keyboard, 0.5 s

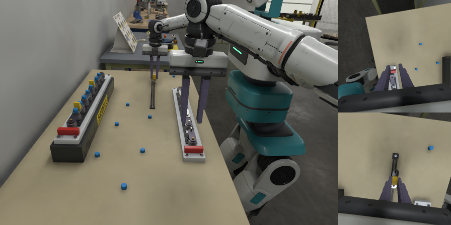R -58 433 1251, 0 100 1, 100 0 2, 17. L 73 292 539, 0 100 0, -100 0 -5, 29. Base. Camera 479, 2 46 89, 100 -5 0

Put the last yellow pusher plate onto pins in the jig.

R> d38 r49 s119 e10 x10
